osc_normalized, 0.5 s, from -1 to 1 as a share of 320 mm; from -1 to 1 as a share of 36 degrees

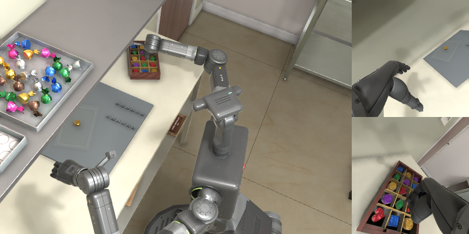R 476 -616 67, 0 0 -100, 23 -97 0, 0, tips 21 44 80, 18 47 124, 6 44 75, -10 40 66, -22 39 60. L 495 238 267, 6 -17 -98, -94 33 -11, 96, tips 15 12 123, 21 -106 124, 4 -106 125, -13 -107 122, -28 -104 102. Base. Camera 157 868 1495, 5 -63 -77, -96 -24 13

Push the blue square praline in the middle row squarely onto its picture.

[-0.010, 0.054, -0.002, -0.228, -0.068, 0.089, 1.00, 0.000, 0.000, 0.000, 0.000, 0.000, 0.000, 0.000, 0.000, 0.000, 0.000, 0.000, 0.000, 0.000, 0.000, 0.000, 0.000, 0.000, 0.000, 0.000, 0.000, 0.000, -1.00, 0.000, 0.000, 0.000, 0.000, 0.000, 0.000, 0.000, 0.000, 0.000, 0.000, 0.000, 0.000, 0.000, 0.000, 0.000, 0.000, 0.000, 0.000]
